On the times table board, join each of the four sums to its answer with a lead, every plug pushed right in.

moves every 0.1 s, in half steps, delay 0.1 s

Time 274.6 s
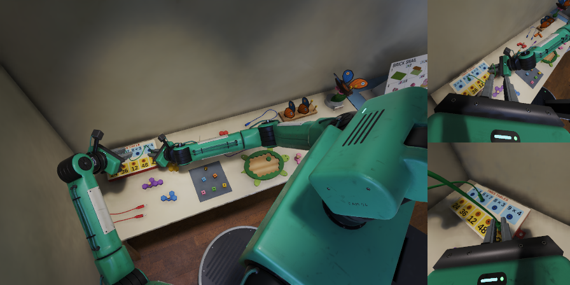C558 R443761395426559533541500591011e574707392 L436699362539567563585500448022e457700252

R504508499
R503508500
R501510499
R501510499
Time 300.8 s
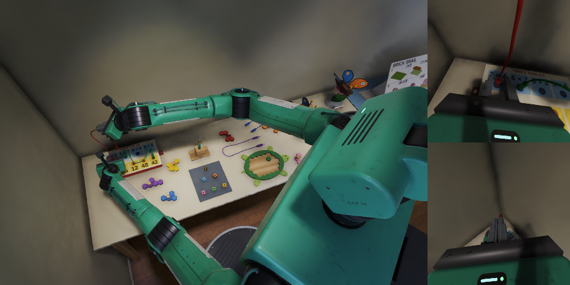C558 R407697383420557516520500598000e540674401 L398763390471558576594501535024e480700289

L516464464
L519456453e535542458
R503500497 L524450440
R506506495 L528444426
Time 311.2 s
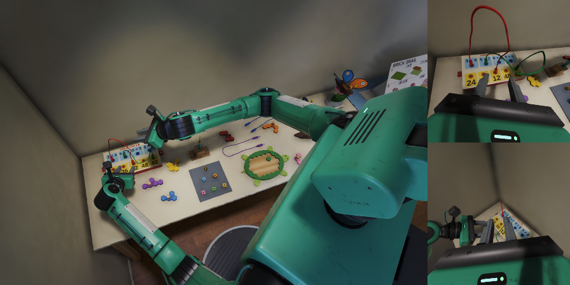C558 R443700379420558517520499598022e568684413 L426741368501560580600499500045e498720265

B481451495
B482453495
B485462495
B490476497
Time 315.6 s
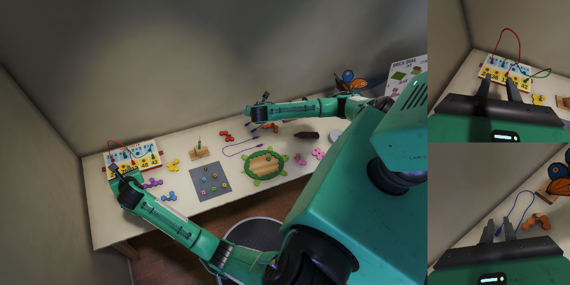C558 R574753457516575564596503473022e656693421 L425731359459559570586500550035e526723277

R563530529494528497500
R548522521497520497500
R532514514499514499500
R518506505500508500500
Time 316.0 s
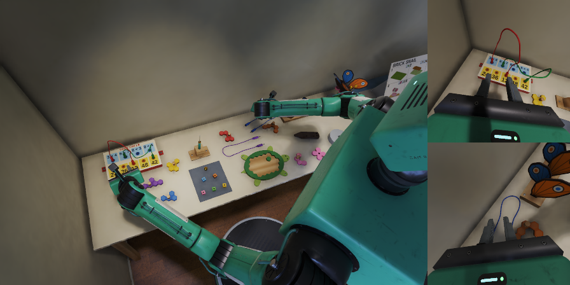C558 R586759463528576558590500456022e659692420 L425731359459559570586500550035e526723277

hold
R501496499
hold
hold
R500498497
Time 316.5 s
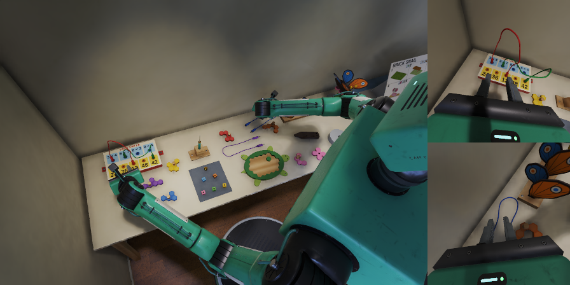C558 R588760464530577557589500454022e660692420 L425731359459559570586500550035e526723277

R499498496
hold
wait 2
R505506509
R509516521
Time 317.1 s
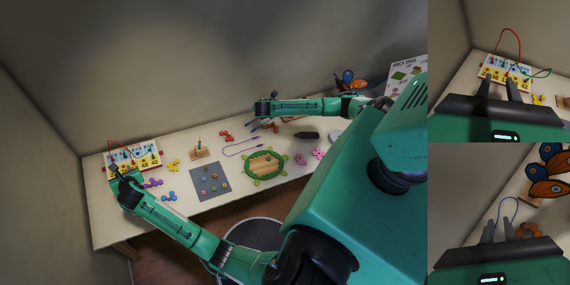C558 R587760464530577557589500454022e660692420 L425731359459559570586500550035e526723277

R513528531
R515536533500498500500
R513536526
R509532516
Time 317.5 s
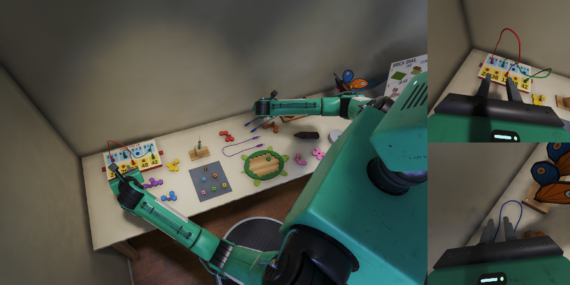C558 R590767471530577557589500455022e660693420 L425731359459559570586500550035e526723277

R503526506
R501520501
R500514500
R501508499
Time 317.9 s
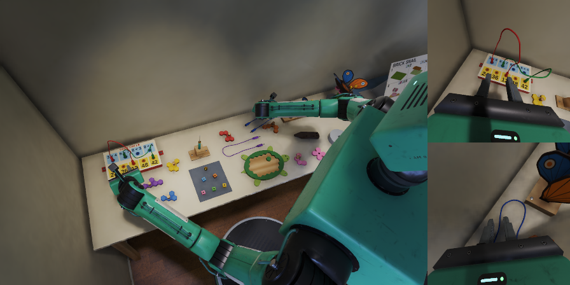C558 R591772472529577557589500455022e658694419 L425731359459559570586500550035e526723277

R500502497
hold
hold
R500502497
R500506497
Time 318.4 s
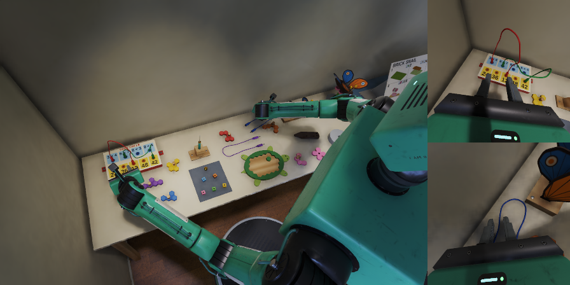C558 R591773472529577557589500455022e658695419 L425731359459559570586500550035e526723277

hold
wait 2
R501502499
R501506499
hold
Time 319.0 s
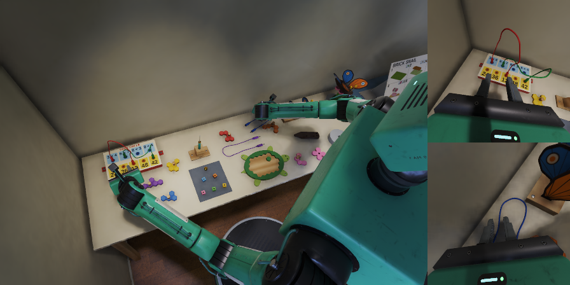C558 R591774472529577557589500455022e658695419 L425731359459559570586500550035e526723277

hold
hold
R501502499
R501500499499500501478
hold
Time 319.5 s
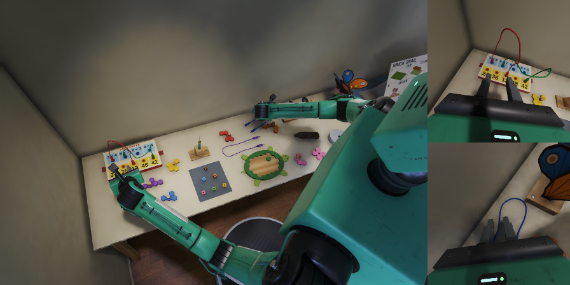C558 R591774472530576557589500455022e657695419 L425731359459559570586500550035e526723277

L501498499
hold
R499498499
R499494499
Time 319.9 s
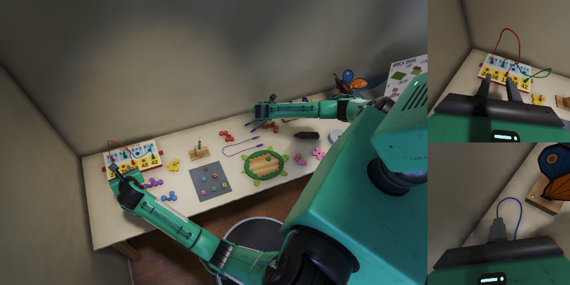C558 R591774472529577557589500455000e658695419 L425731359459559570586500550035e526723277

R499486499
R501474499503498500500
R501464499503496500500
R501452499503494500500
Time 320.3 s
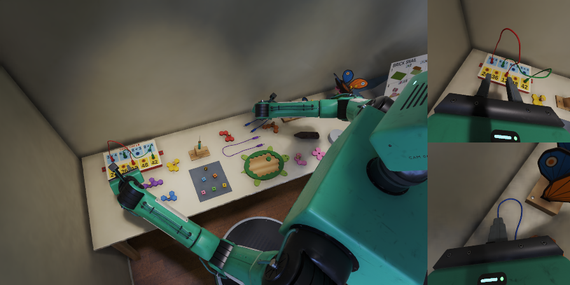C558 R591772472529577557589500455000e658694419 L425731359459559570586500550035e526723277

R501442499504494499500
R500430497504492499500
R500420497504490499500
R501406499506488497500
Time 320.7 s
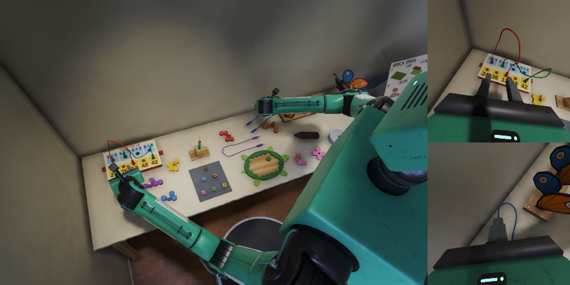C558 R591761472526575561591501460000e663689422 L425731359459559570586500550035e526723277

R501398499507488499500
R500388497507488499500
R500384497507486499500
R500382497509484497500
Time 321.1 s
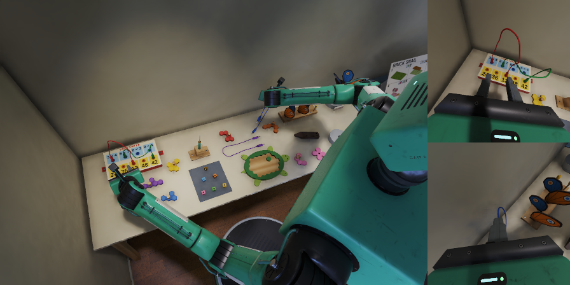C558 R591740472521572566595502468000e669678427 L425731359459559570586500550035e526723277

R500382497509484497500
R500382497507486499500
R499382499508486500500
R500382497509484497500
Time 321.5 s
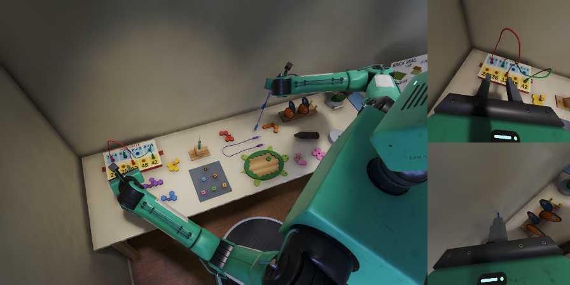C558 R591716472514568572598502479000e675663431 L425731359459559570586500550035e526723277

R500382497509484497500
R500382497507484499500
R500382497507486499500
R500384497507486499500
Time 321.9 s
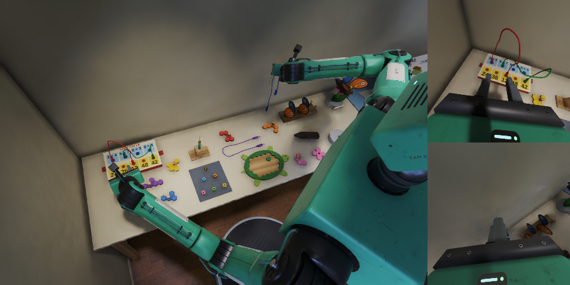C558 R590692472506564577600502491000e679647434 L425731359459559570586500550035e526723277

R499384496510486499500
R493388493510484499500
R489396488507484499500
R479406484506482500500
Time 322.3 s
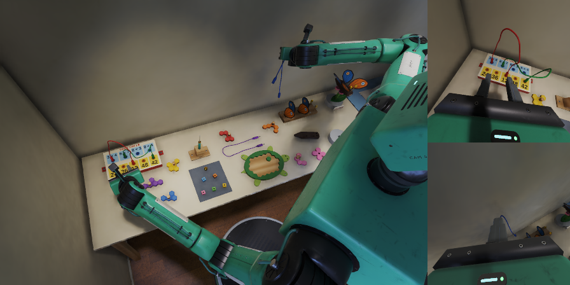C558 R590668472498559581600501501000e683632433 L425731359459559570586500550035e526723277

R470418477507482502500
R458432471507482502500
R449442466507482502500
R437454460507480502500
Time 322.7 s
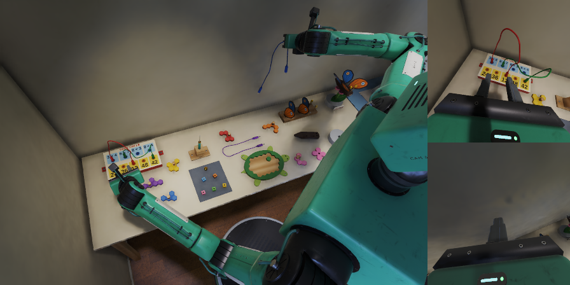C558 R584651468488556582599501514000e681634434 L425731359459559570586500550035e526723277

R429464451507480502500
R418474443506478500500
R410486439504478502500
R403494435506478503500e378560519
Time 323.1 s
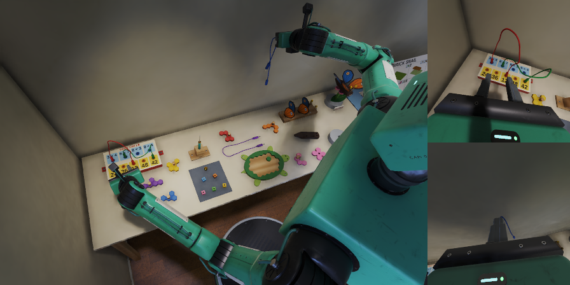C558 R569643459475553581596501529000e662653441 L425731359459559570586500550035e526723277

R401496434504478504500e379550512
R401496434504476504500e387538505
R403498432503476503500
R403498432504476502500
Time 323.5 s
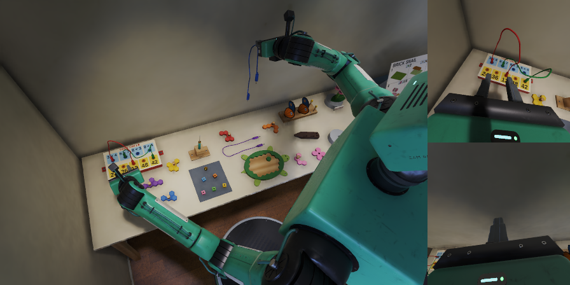C558 R548643446461550577590502544000e637663444 L425731359459559570586500550035e526723277

R400498432506476503500
R400498432504476504500
R402496431504478504500
R402496431503478503500e407514478
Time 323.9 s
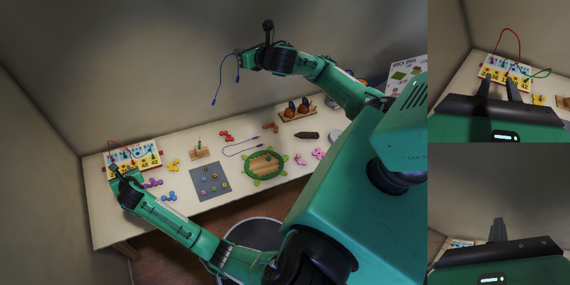C558 R527643432447547571581502559000e616667443 L425731359459559570586500550035e526723277

R400498429503476503500e416516475
R402498431503476503500e421508475
R403498429504476504500e426504474
R403498432504476504500e430506470
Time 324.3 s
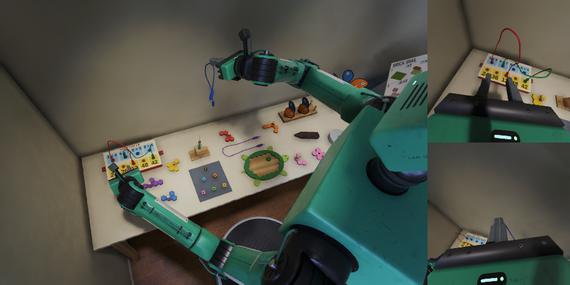C558 R506643418436544563570502571000e597668438 L424731359459559570586500550035e526723277

R404498434504476504500
R404500434503476503500
R404502434503476503500
R406508435503476503500
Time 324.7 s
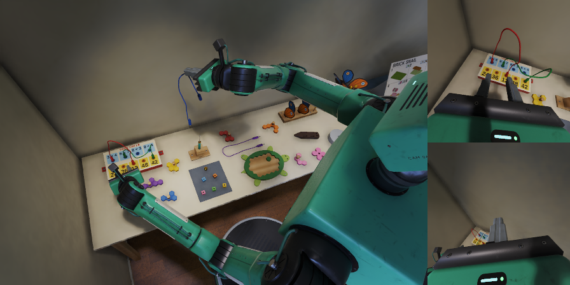C558 R485643404425541552558501582000e583668431 L424731359459559570586500550035e526723277

R408516441503476503500
R410524445503476503500e460510466
R411530449503476503500e464514465
R411540452501476501500
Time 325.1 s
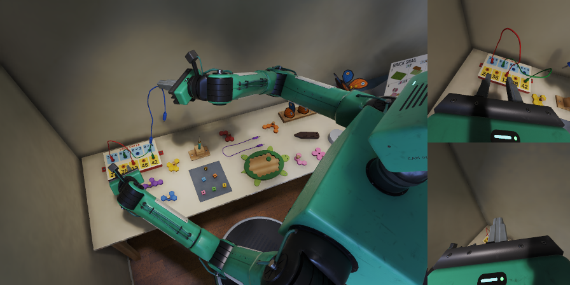C558 R465646392417539540543500590000e572668425 L424731359459559570586500550035e526723277

R414546455500478503500
R416554458500478503500
R422554464500478500500
R454536480500486500500
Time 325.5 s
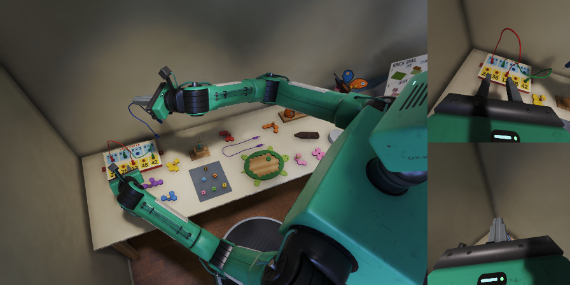C558 R446656382411537526528500596000e565671417 L424731359459559570586500550035e526723277

R485514495499494501500
hold
hold
hold
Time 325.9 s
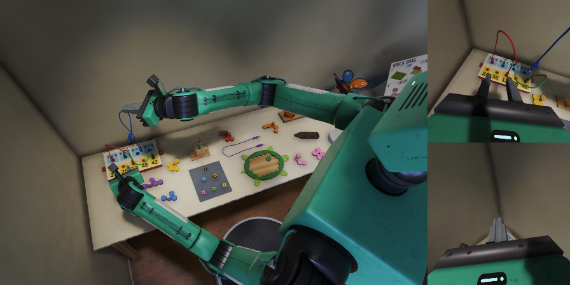C558 R440661379409537520522500598000e563671415 L424731359459559570586500550035e526723277

hold
R504498502
R506498503
hold
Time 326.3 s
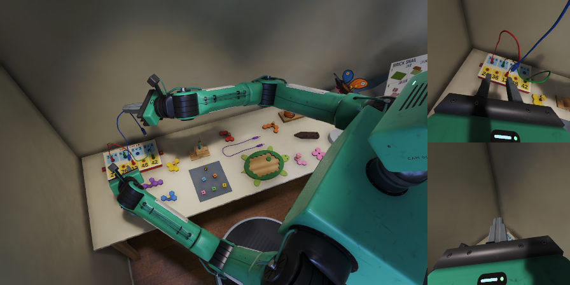C558 R440661379409537520522500598000e563671416 L424731359459559570586500550035e526723277

hold
hold
hold
hold
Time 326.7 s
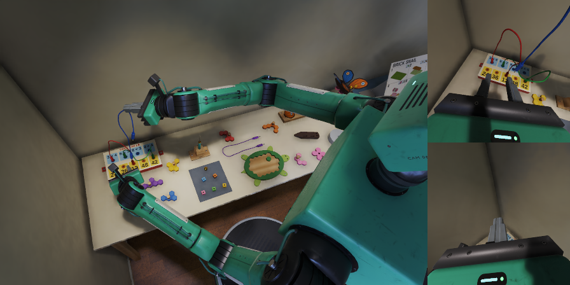C558 R440661380409537520522500598000e564671416 L424731359459559570586500550035e526723277

R475522488500492500500 L500504503
R450544479500486500500 L498512507
R441552476500484500500 L497516508
R448542477500486500500 L497516508
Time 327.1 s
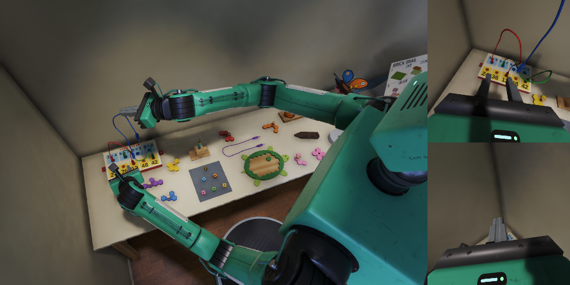C558 R435665378409538515517500599000e562672414 L424732360459559570586500550035e526722278

R460534480500488500500e481506474 L498514507
R468526484501490501500e484506477 L498514507
R478522488501492501500
R483514491500494500500 L501502501
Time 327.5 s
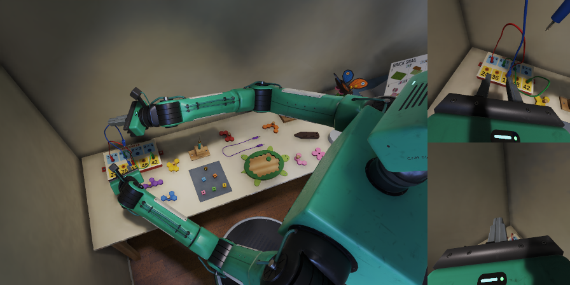C558 R425674374408538507508500600000e558673409 L423736361459559570586500550035e525722278

R492506497 L503498500
hold
hold
hold
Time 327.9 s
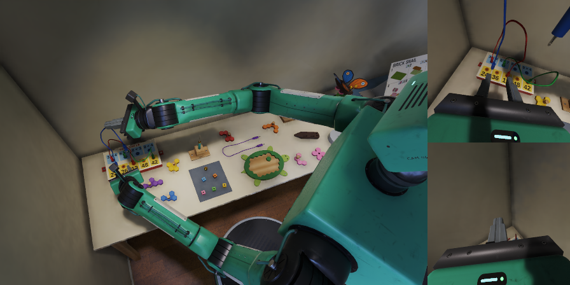C558 R422676373408538505505500600000e557672408 L423736362459559570586500550035e525722278

hold
hold
hold
hold
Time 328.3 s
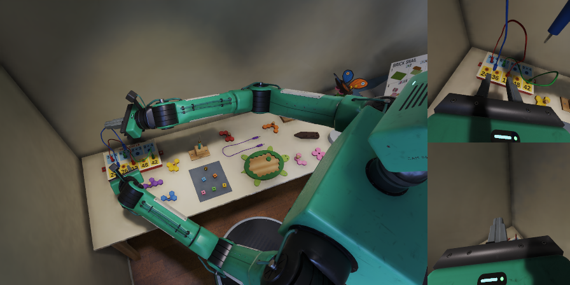C558 R422676373408538505505500600000e557672408 L423736362459559570586500550035e525722278

hold
hold
hold
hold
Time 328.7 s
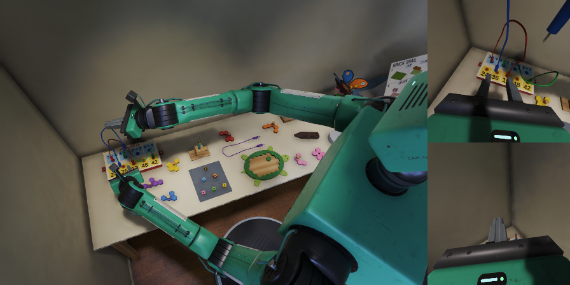C558 R422676373408538505505500600000e557672408 L423736362459559570586500550035e525722278

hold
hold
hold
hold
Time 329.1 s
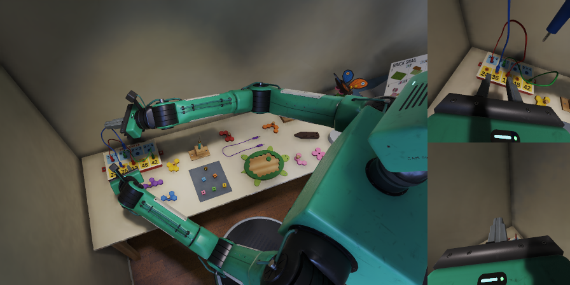C558 R422676373408538505505500600000e557672408 L423736362459559570586500550035e525722278

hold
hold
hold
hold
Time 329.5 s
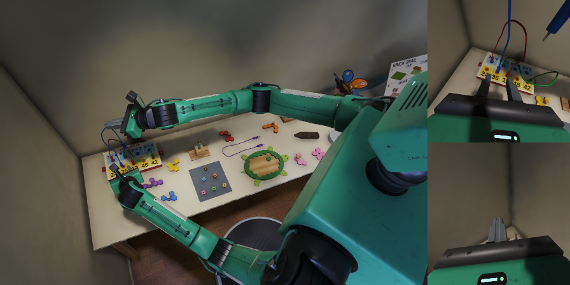C558 R422676373408538505505500600000e557672408 L423736362459559570586500550035e525722278

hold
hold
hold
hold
